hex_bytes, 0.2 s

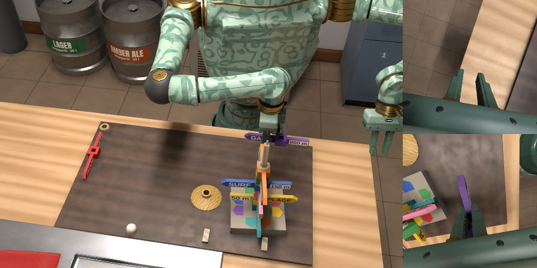R 182 964 870, 0 100 0, 16 0 99, 9. L 502 974 826, -2 94 -35, -100 0 6, 24. Base. Camera 1890, 0 74 68, 100 1 0

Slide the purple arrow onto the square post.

8E57585C27F77FA7DCFFF800800800800800800C88800800800
